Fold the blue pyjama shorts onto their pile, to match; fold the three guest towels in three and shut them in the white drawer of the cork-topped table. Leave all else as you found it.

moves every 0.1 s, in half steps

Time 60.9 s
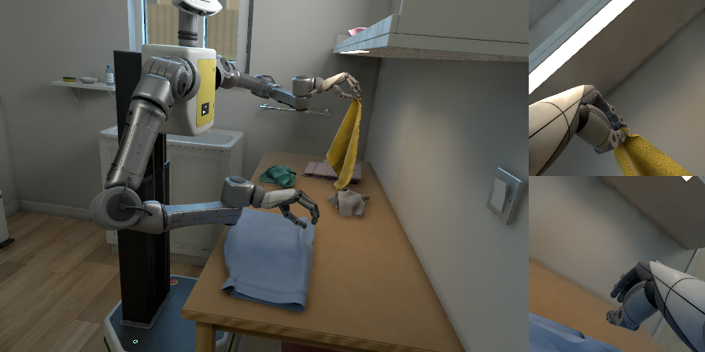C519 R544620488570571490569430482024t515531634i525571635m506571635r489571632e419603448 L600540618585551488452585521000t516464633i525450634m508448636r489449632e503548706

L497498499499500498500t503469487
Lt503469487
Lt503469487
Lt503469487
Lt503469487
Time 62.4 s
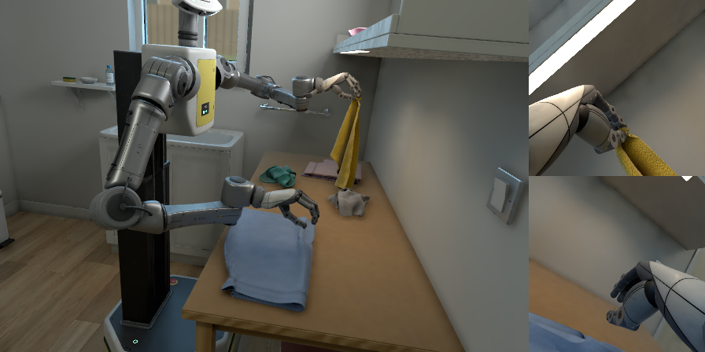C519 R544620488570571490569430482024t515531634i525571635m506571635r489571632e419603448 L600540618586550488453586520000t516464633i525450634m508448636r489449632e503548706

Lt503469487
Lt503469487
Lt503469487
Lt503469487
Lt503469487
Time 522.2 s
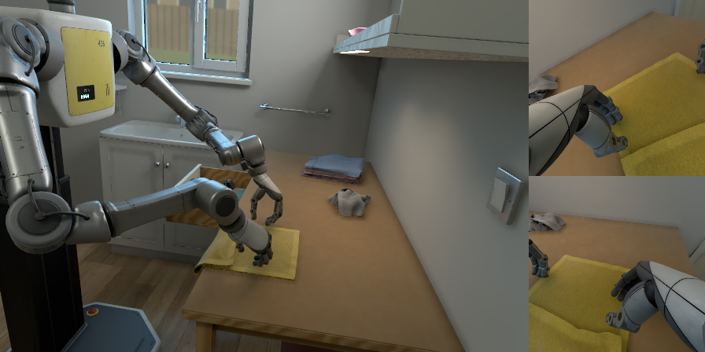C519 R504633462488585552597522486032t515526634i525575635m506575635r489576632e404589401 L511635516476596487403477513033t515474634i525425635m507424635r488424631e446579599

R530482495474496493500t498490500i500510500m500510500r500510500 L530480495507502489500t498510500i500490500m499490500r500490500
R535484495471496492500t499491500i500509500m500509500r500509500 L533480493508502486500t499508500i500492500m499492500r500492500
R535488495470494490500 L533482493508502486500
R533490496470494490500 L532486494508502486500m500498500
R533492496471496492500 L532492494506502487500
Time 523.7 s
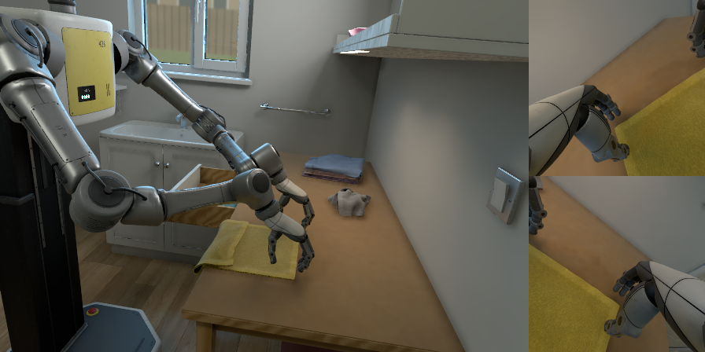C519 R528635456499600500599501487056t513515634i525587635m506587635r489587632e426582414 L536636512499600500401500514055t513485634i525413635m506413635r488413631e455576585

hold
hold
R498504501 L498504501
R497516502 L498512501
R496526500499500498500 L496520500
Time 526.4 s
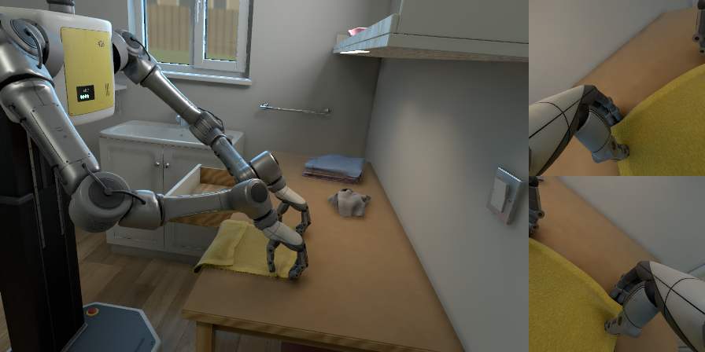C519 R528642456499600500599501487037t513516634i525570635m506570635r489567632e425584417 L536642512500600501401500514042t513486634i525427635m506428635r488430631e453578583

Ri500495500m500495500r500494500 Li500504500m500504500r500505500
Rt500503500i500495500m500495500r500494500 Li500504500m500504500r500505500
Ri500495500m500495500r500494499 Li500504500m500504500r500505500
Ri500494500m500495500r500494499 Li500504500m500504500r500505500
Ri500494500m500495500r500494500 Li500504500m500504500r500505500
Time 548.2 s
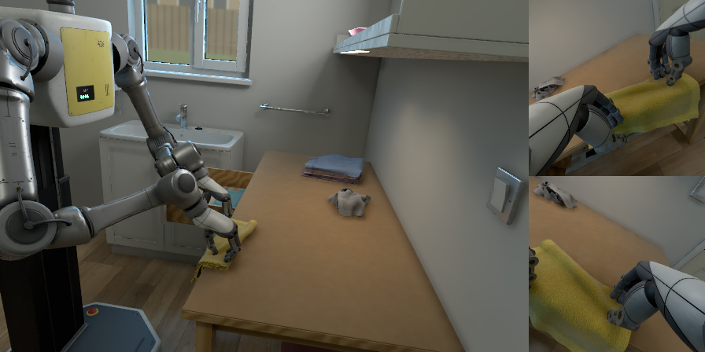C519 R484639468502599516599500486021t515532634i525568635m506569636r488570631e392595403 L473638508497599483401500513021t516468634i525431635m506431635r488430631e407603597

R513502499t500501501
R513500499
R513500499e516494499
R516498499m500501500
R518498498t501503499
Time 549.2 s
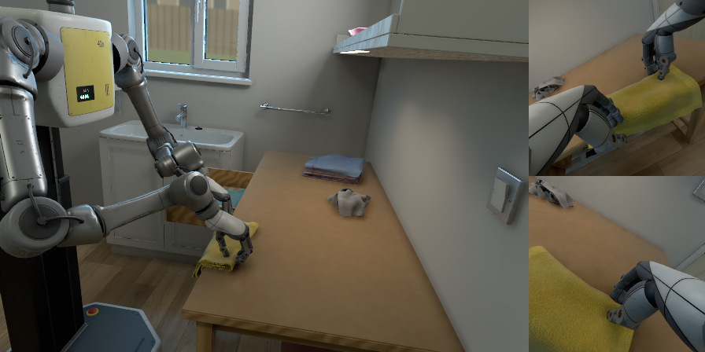C519 R492640467502599517599500487020t516532634i525568635m506569635r488570631e399593403 L473638508497599483401500513021t516468634i525431635m506431635r488430631e407603597

R509500499
hold
R500498500
hold
hold
R504500500t500501499
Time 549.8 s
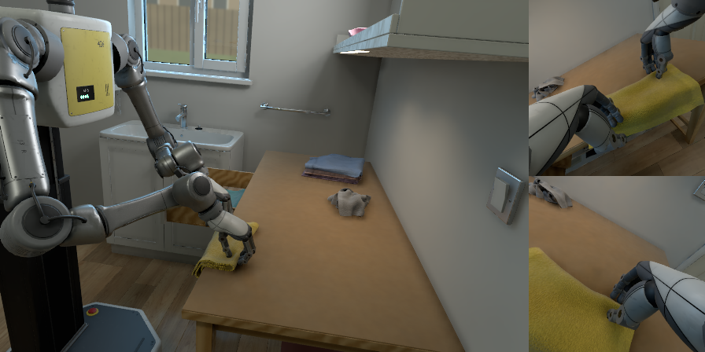C519 R493640467502599516599500487020t516533634i525568635m506569635r488570631e399593404 L473638508497599483401500513021t516468634i525431635m506431635r488430631e407603597

R509498499
R512498500
R513498499t500501500
R513498499
R511498498
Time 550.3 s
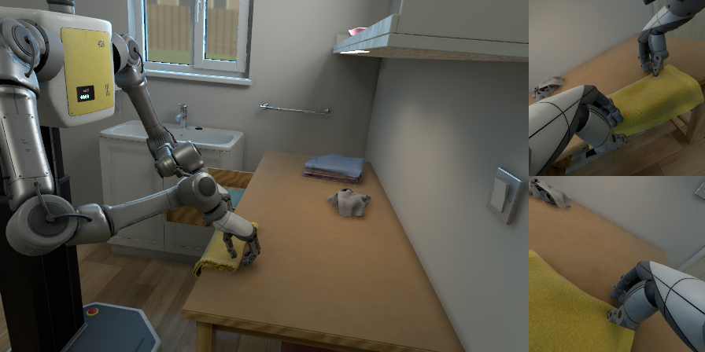C519 R497640466502599517599500486020t516533634i525568635m506569635r488570631e402592404 L473638508497599483401500513021t516468634i525431635m506431635r488430631e407603597

R506498499 L498498501
Rt500499500
R498498501
hold
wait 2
R498482501 L497488502
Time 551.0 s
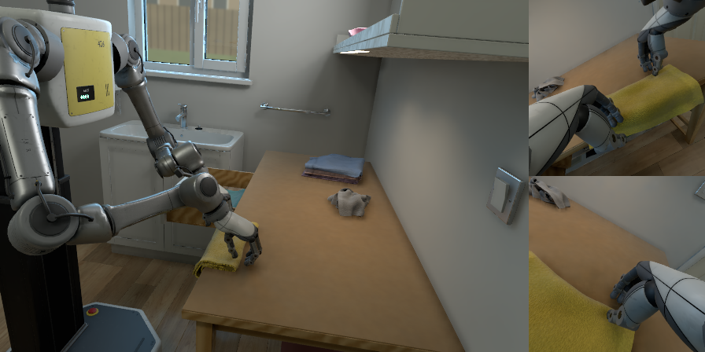C519 R498640466502599516599500486020t516532634i525568635m506569635r488570631e402592405 L473638508497599483401500513021t516468634i525431635m506431635r488430631e407603597

R498468501 L494478501
R498458501e514484489 L494472501
R497462499 L494474501
R500474500 L497484502
hold
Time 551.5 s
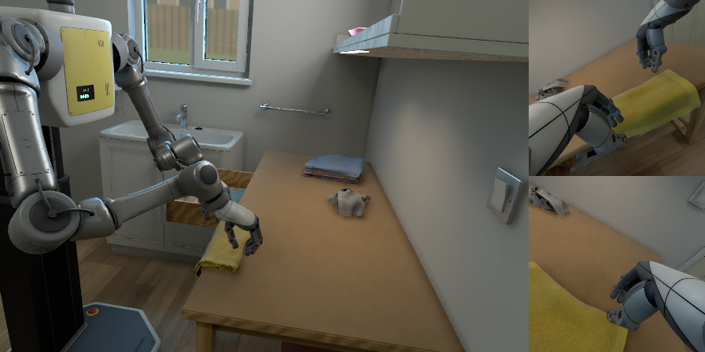C519 R498632466502599516599500486020t516532634i525568635m506569635r488570631e404590403 L472633508497599483401500513021t516468634i525431635m506431635r488430631e408602597

R498496501 L498498501
hold
R496496500t500498500i500503500m500502500r500502500 L496498500499500498500t500502500i500498500m500498500r500498500
R487494501500500496500t499494500i500507500m500506500r500506500 L494496501499498494500t499506500i500495500m500495500r500495500
R473492503497500488500t499491500i500509500m500509500r500509500 L492492505501496487500t499509500i500492500m500491500r500492500
R457490503494500480500t498490500i500510500m500510500r500510500 L488488507503492479500t498510500i500490500m500490500r500490500e479506504
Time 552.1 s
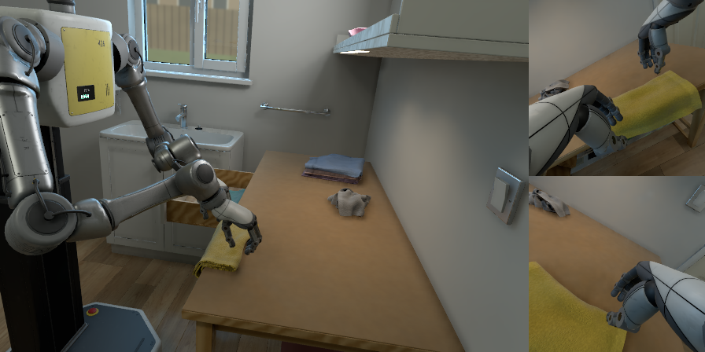C519 R496631466506599516599496487032t515527634i525575635m506575635r488576631e402591402 L472632509502599483401504512031t515473634i525426635m506425635r488425631e406603598

R447486505493498474500t499492500i500508500m500508500r500508500 L484488508504490472500t499508500i500491500m500492500r500491500
R444486505493498469500 L483490511503490470500m500495500
R445490506493498469500 L483492511503490470500
R447494505493498469500e428518498 L485494510503488467500
R449496506493498469500e431516499 L485496510503488467500
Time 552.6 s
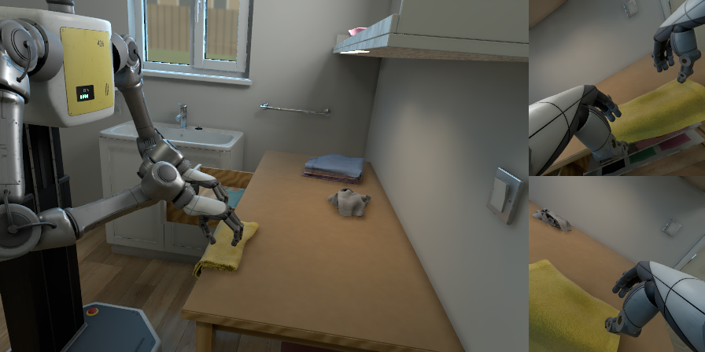C519 R483628467530595510595471489048t513519634i525583635m507583636r488584631e384597401 L469630512528595487404529503048t513481634i525417635m507417636r488416631e396605598

R451496505493498469500e430514501 L486498508504488469500
R452498506493498469500 L486500508504490469500
R455500504493498469500 L486502508504490469500
R457504503493498469500 L486502508503490467500
R460506504495496470500 L487504506504490469500e488502496
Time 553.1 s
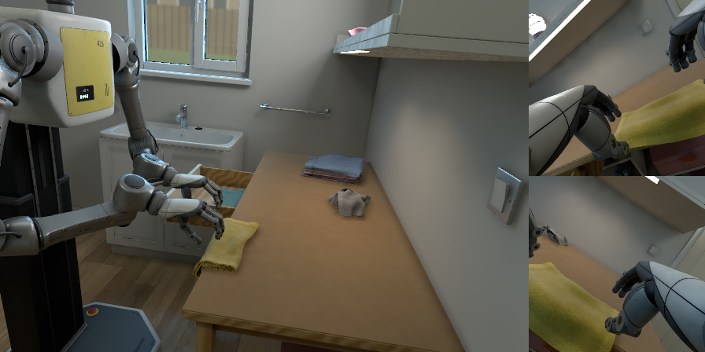C519 R473627468554584504584446493048t513519634i525583635m507583635r488584631e366600403 L467629514554584495416554496048t513481634i525417635m507417636r488416631e388606598

R462510503497494469500 L487506506506490468500
R463512502499494468500 L491510508506490468500
R463516502499494468500e471492488 L490512506506492468500
R465518501499494468500e489490483 L490514506507492470500
R468522501497494469500e501490483 L490516506505490471500
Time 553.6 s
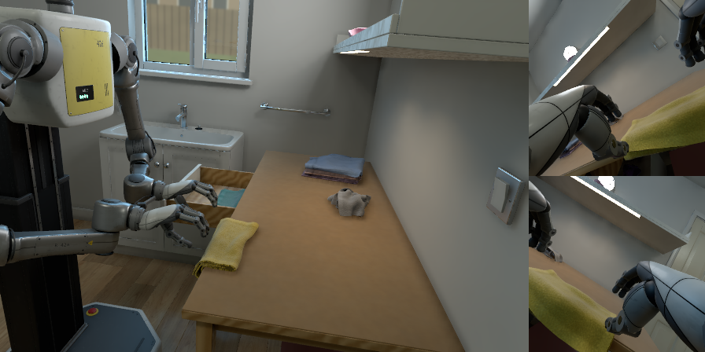C519 R465629468575566505566425497048t513519634i525583635m507583635r488584631e356598401 L465631516576565504435576493048t513481634i525417635m507417636r488416631e386607595

R471524502497494469500 L493518507505490471500
R471524502499496468500 L493520507506492468500
R472526501499496468500 L493522507506492468500
R475528502498494471500 L492522505505490471500
R481524500497494476500 L493518504505492478500
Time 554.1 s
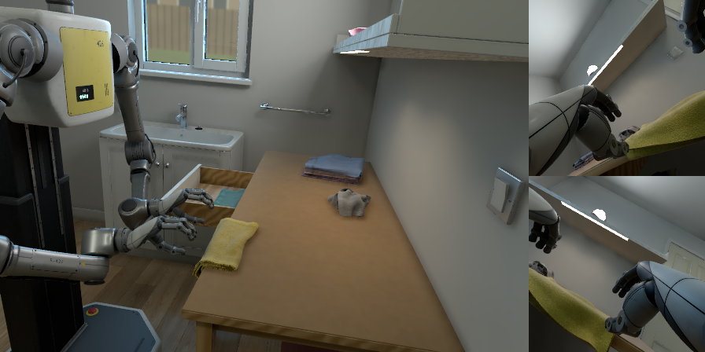C519 R458635468590542507542409501048t513519634i525583635m507583636r488584631e359598400 L464635518590542513459591493048t513481634i525417635m507417636r488416631e388609588

R488518500498496482500 L495514503504494483500
R494508501 L498508504
R497502502501500497500 L499502503501498497500
hold
hold
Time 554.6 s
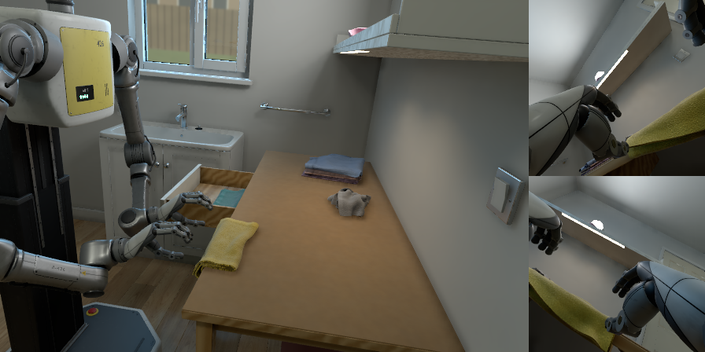C519 R457637468593535509535406502048t513519634i525583635m507583635r488584631e361599402 L464637518593534517466594494048t513481634i525417635m507417636r488416631e389609585

hold
R500504500499500498500t499497500i500503500m500503500r500503500 L498504501t500503500i500498500m500498500r500498500
R500512500500500496500t499493500i500506500m500506500r500506500 L499510503501500497500t499506500i500494500m500494500r500494500
R503518501500500493500t498491500i500509500m500509500r500509500 L501518502500498496500t499509500i500492500m500492500r500492500
R506524501500500493500t498490500i500510500m500510500r500510500 L504520502501498494500
R507524500500498493500t499492500i500508500m500508500r500508500 L506520501501498494500i500497500
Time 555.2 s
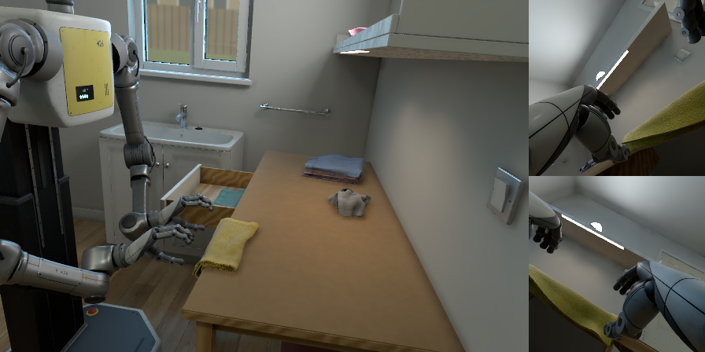C519 R457640468595531509531405502067t512510634i525593635m507593636r488593631e364601404 L464640518593532518469595494064t512489634i525409635m507409636r488408631e389610583

R507522500500498493500t499495500 L507520500501498494500
R509520499500498493500i500502500 L509518499500498496500m500499500
R510518501500500493500 L510516501501498494500
R512516500500500493500 L512512500
R512512500500500493500 L512512500502498496500
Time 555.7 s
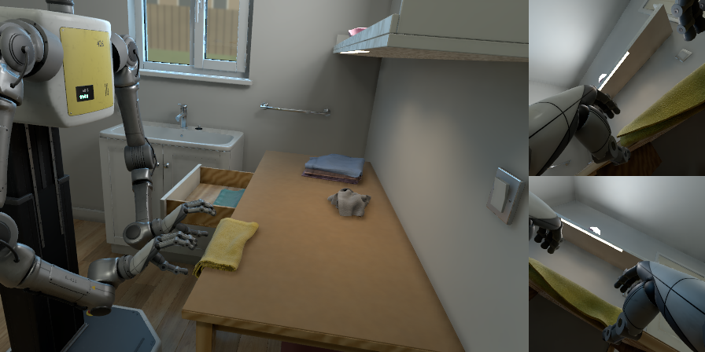C519 R460645468597524510524403502077t511504634i525597635m507597636r488598631e369603409 L467645518594527519474596495066t512491634i525408635m507408636r488408631e392610577

R513510499499498494500 L513510499501498497500
R515510498500500496500 L517508497500498496500
R518508498501500494500 L520504497500500496500
R521506499501500494500 L522504498501500497500
R522502498500500496500 L522502498501500497500
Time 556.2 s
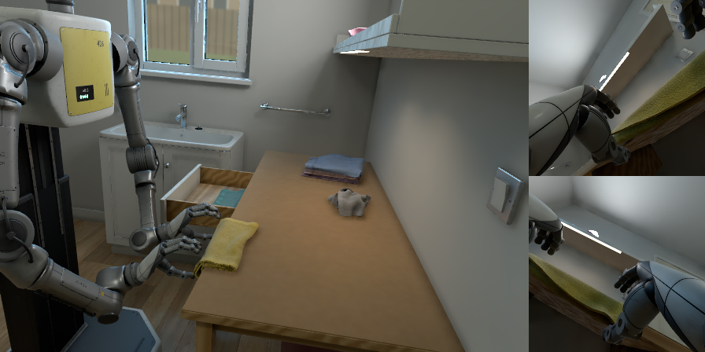C519 R465648467598519511519402502077t511504634i525597635m507597636r488598631e374604413 L472647518595524520477597495066t512491634i525408635m507408636r488408631e396610572

R522500498 L521500496
R520500497 L518500498
R520498497 L518500498
R521498496 L519498500
R522498498 L520498497
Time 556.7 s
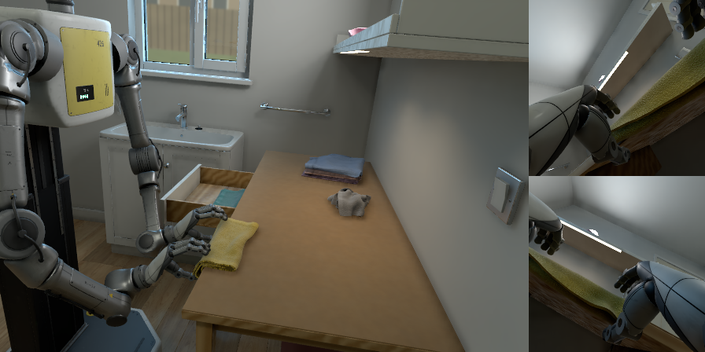C519 R471648466598518510518402502077t511504634i525597635m507597636r488598631e379604414 L477647517595523520478597495066t512491634i525408635m507408636r488408631e399610570

R522498498 L518498498
R521496499 L516498499
R516496499 L513498499
R512498500 L509498499
hold
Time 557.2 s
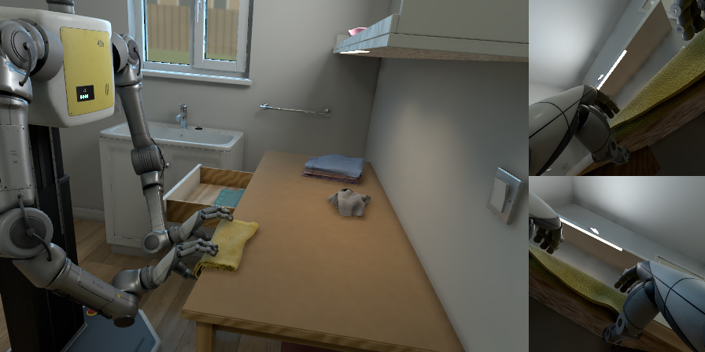C519 R476648466598518510518402502077t511504634i525597635m507597636r488598631e382604415 L482647516595523520478597495066t512491634i525408635m507408636r488408631e402609568

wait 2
L498498501
hold
R494496501 L496496500
R489494502501500497500 L494494501
R485492502 L489492502
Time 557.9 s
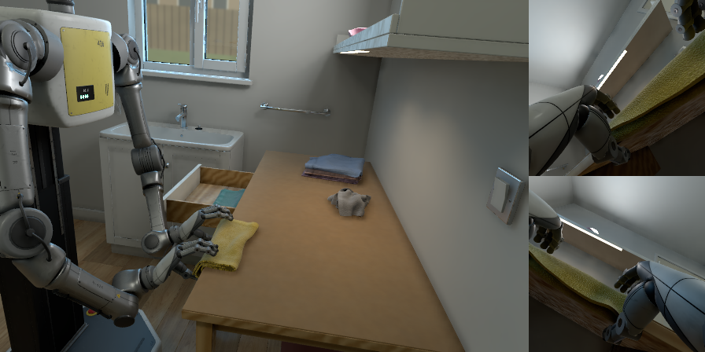C519 R475647466598517510517402502077t511504634i525597635m507597636r488598631e382604415 L481646516595523520478597495066t512491634i525408635m507408636r488408631e401609569

R482490504 L488492503502500499500
R482486504 L485490502
R485486502 L488488503
R488484503500500500500 L490488504
R489482505499500503500 L492486503
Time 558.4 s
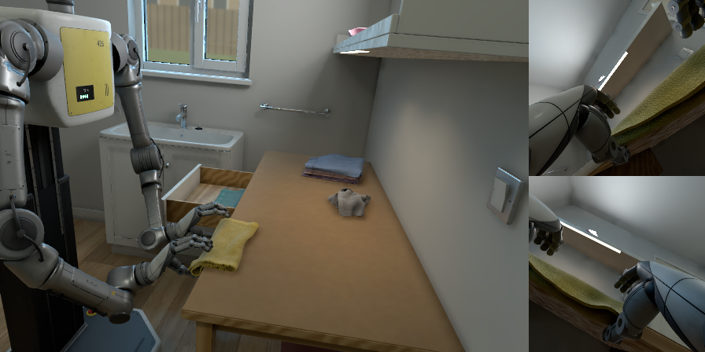C519 R471645466598517510517401502077t511504634i525597635m507597636r488598631e378603412 L479644516595522520478597496066t512491634i525408635m507408636r488408631e400609572

R490480504 L492484503498500501500
R491478501499500503500 L492482503
R494478501 L494480501
R494476501499500503500 L497480502501500502500
R497478502499500503500 L498480501
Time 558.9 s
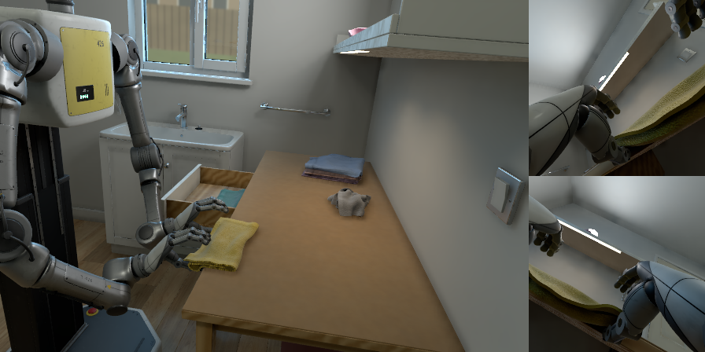C519 R470640467597520510520402502077t511504634i525597635m507597636r488598631e375602408 L477640517595524520477597495066t512491634i525408635m507408636r488408631e398609575

R498478501499500503500 L498482501
R498478501499498503500 L498480501498500501500
R498478501499498503500 L499480503
R498482501499500503500 L499484503
R500486500 L498488501500500500500
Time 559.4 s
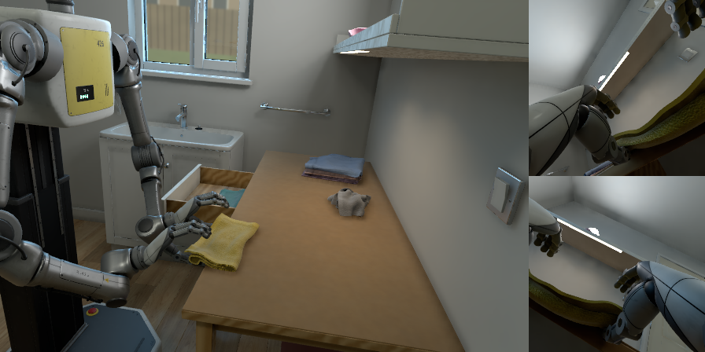C519 R470635467597523510523403503077t511504634i525597635m507597636r488598631e373600404 L477636517595525520475597495066t512491634i525408635m507408636r488408631e398609578

hold
R498496501 L498496501
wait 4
R499498503
hold
hold
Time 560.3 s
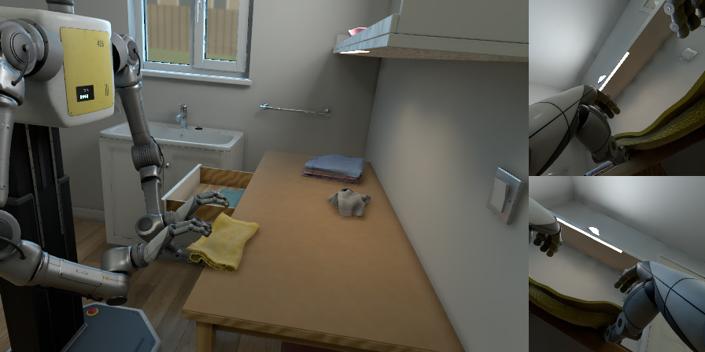C519 R470634467597523510523403503077t511504634i525597635m507597636r488598631e373600403 L477635517595525520475597495066t512491634i525408635m507408636r488408631e398609579

hold
R498500501t501503500i500496500m500497500r500496500 Lt500497500i500504500m500504500r500504500
Rt501504500i500495500m500495500r500495500 L500500500t501496500i500505500m500505500r500505500
R498502501t501504500i500495500m500495500r500495500 L501502502t501496500i500505500m500505500r500505500
R498502501t501504500i500495500m500495500r500495500 L501502502t501496500i500505500m500505500r500505500
R499502503t501504500i500495500m500495500r500495500 Lt501496500i500505500m500505500r500505500
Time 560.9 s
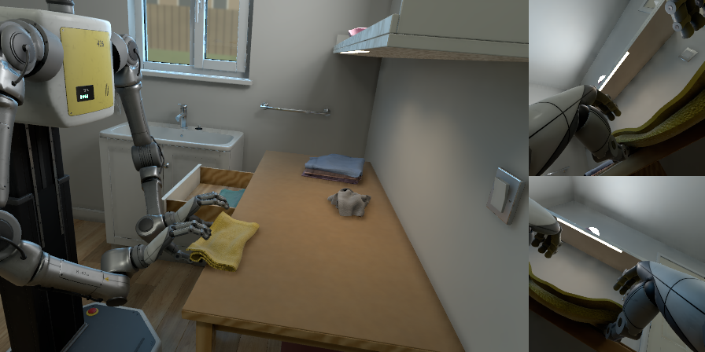C519 R470635467597523510523403503065t512509634i525590635m507590636r488591631e373600404 L478635517595525520475597495054t513486634i525415635m507415636r488415631e398609578

R501502502t501504500i500495500m500495500r500495500 L500502500t501496500i500505500m500505500r500505500
R500502500t501505500i500495500m500495500r500495500 Lt501496500i500505500m500505500r500505500
R498502501t501505500i500495500m500495500r500495500 L500502500t501496500i500505500m500505500r500505500
R498502501t501504500i500495500m500495500r500495500 Lt501496500i500505500m500506500r500505500
R498502501t501504500i500495500m500494500r500495500 L499502503t501496500i500505500m500505500r500504500
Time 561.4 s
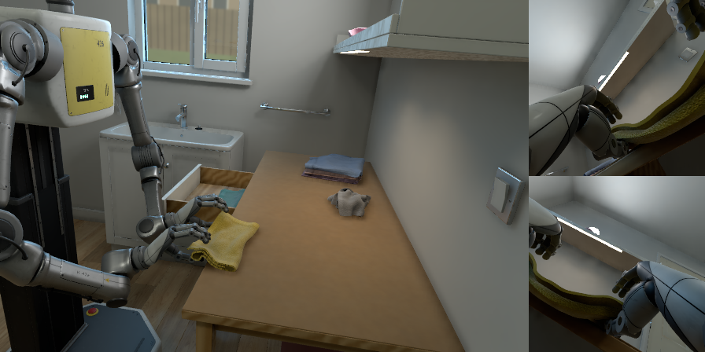C519 R470636467597523510523403503050t513516634i525582635m506582636r488583631e374600404 L478636516595525520475597495040t514480634i525424635m506424636r488423631e399609578

R498502501t501504500i500495500m500494500r500495500 L499502503t501496500i500505500m500506500r500504500
R499502503t501504500i500495500m500494500r500495500 Lt501495500i500505500m500506500r500504500
R501502502t501504500i500495500m500494500r500495500 L500500500t501495500i500505500m500506500r500504500
R500502500t501504500i500495500m500494500r500495500 L500502500t501495500i500505500m500506500r500504500
R498502501t501504500i500495500m500494500r500495500 Lt501495500i500505500m500506500r500504500
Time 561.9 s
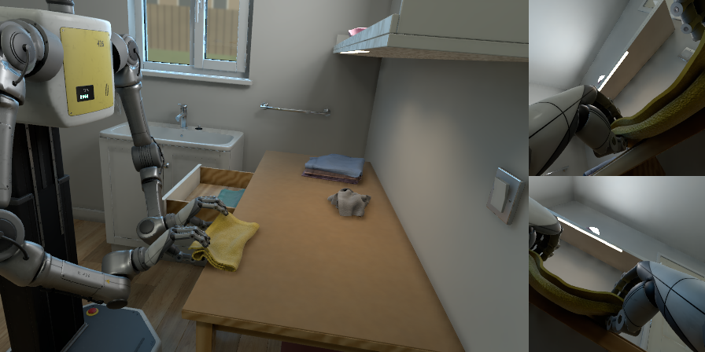C519 R470636467597523510523403503035t514522634i525574635m506572636r488574631e374600405 L478637516595525520475597495024t515473634i525432635m506433636r488429631e399609577

R498502501t501504500i500495500m500494500r500495500 L501502502t501496500i500505500m500506500r500504500
R498502501t501504500i500495500m500494500r500495500 Lt501495500i500505500m500506500r500504500
R500502500t501504500i500495500m500494499r500495500 L501502502t501495500i500505500m500506500r500504500
Rt501504500i500495500m500494499r500495500 Lt501495500i500505500m500506499r500504500
R499502503t501504500i500495500m500495500r500495500 L498502501t501495500i500506500m500506499r500504500
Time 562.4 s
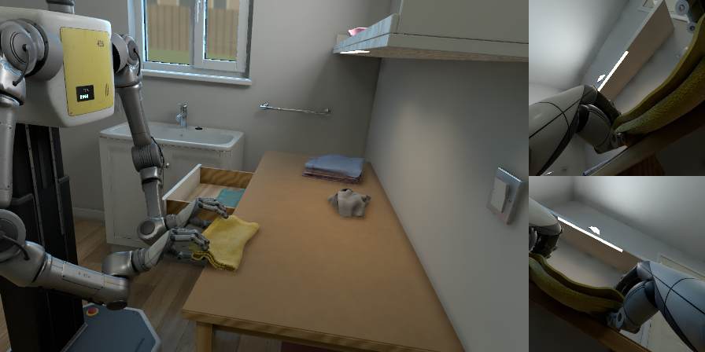C519 R470637467597523510523403503020t515528634i525566635m506563635r488566631e374600405 L479638516595525520475597495011t516468635i525439636m507442636r489436631e399609577

R499502503t501504500i500495500m500496500r500495500 Lt501494500i500506500m500506500r500504500
R498502501t501504500i500495500m500495500r500495500 L500502500t501493500i500507500m500506500r500504500
R500502500t501505500i500495500m500495500r500495500 Lt501497500i500507499m500506499r500504500
R500502500t501505500i500494500m500495500r500495500 L501500502t501489497i499507498m500505497r500506500
R500502500i500494500m500495500r500495500 L501502502t503474492i497513495m499509495r500508500
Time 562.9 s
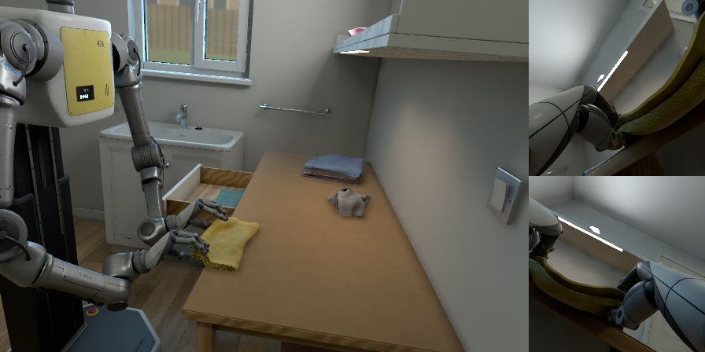C519 R471638467597523510523403503008t516533634i525558636m507556636r488558631e375601406 L479638516595525520475597495006t516467635i526445636m507444637r489443631e399609576

R498502501t501505500i500494499m500494499r500495500 Lt505463485i495519491m498513493
Rt501506500i500493498m500495499r500495500 Lt505461483i494520491m498514493r500504500
Rt501504499i499497499m500498499r500495500 Lt505462483
Rt502517495i497491497m499493497 Lt505463483
Rt503530489i495484493m499489494 Lt505462483i494519491m503514493
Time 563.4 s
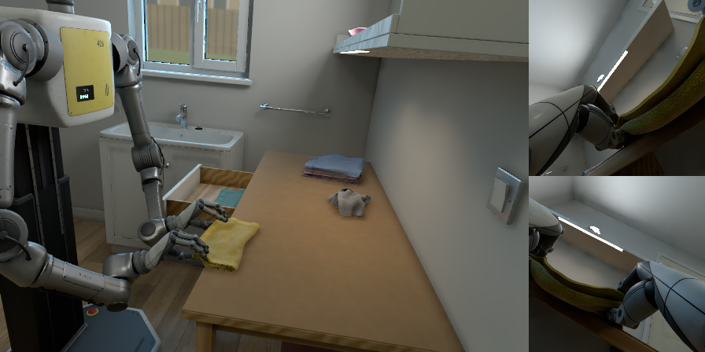C519 R470639467597523510523403503005t516533635i524554636m507554636r488551632e375601406 L479639516595525520475597495002t516464635i526447635m502446637r488449631e399609576

Rt505538484i495479490m499487493 Lt505462483
Rt505537484 Lt505462483
Rt505537484 Lt505462483
Rt505537484i496479490m496487494 Lt505462483
R500498500501500502500t505537484 L498498501501500502500t505462483
R502492499501500506500t505537484m496487493 L498492501501500506500t505462483
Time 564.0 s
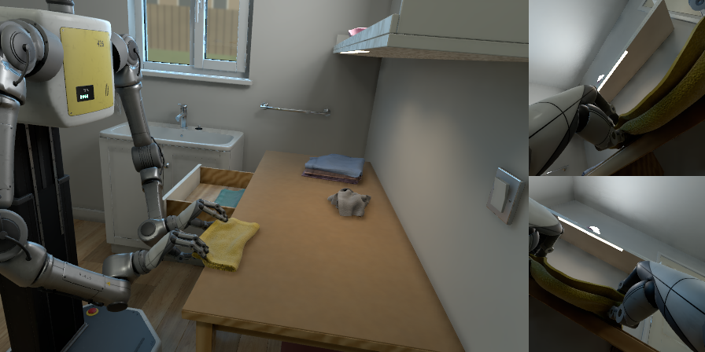C519 R471639467597524510524403503002t516535635i525553635m509554637r488551632e375601406 L479639516594526520475597495001t516464635i526447635m502446637r488450631e399609576

R503482501502500511500t505538484 L501484502502500511500t505462483
R506472501502500518500t505538484e478490476 L503472501501500516500t505462483
R509464499502500522500t505538484 L503466501501500521500t505462483
R509460499503500524500t505538484 L503462501503500524500t505462483
R512460500504500526500t505538483 L506460501503500524500t505462483
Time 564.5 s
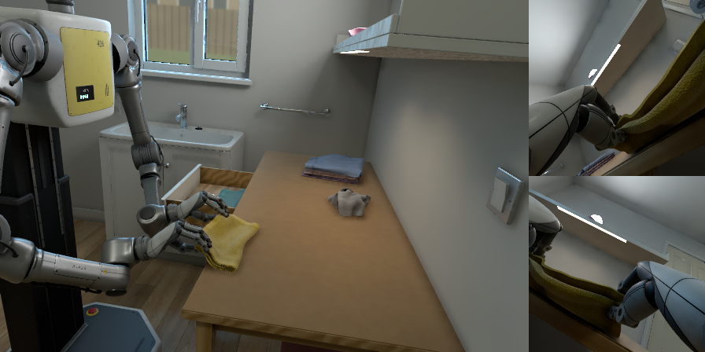C519 R473633466592539511539408500002t516535635i525553635m509554637r488551632e370598400 L480633516589540521460592497001t516464635i526447635m502447636r488450631e397609582

R512460500504500526500t505538483 L507460500503500524500t505461483e497496521
R512460500503500527500t505538483 L508462502503500524500t505461483
R512460500503500527500t505538483 L510462501503500524500t505461483
R513460499503500524500t505538483 L512462500504500526500t505461483
R515460498503500524500t505538483 L513460499504500526500t505461483
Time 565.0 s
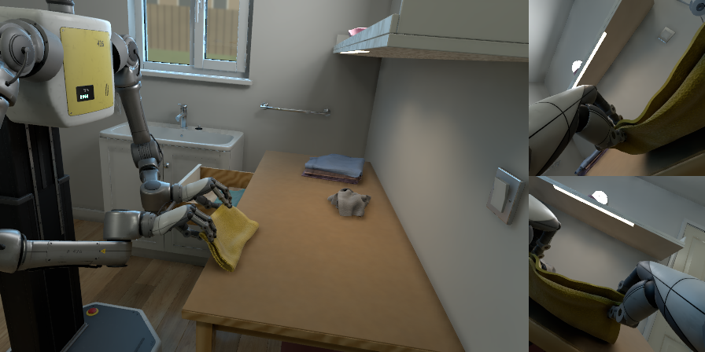C519 R476624466580559512560420498002t516535635i525552635m509554637r488551632e364596397 L482624516578558523440580499001t516464635i526447635m502447636r488450631e395609585

R513462499503500524500t505538483 L515460498503502524500t505461483
R513460499504500526500t505539483 L515462498503500524500t505461483
R515460498504500526500t505539483 L516462499504500526500t505461482
R513462499504500526500t505539483 L516462499504500526500t505461482
R512466500503500524500t505539483 L513464499503500527500t505461482e520502471
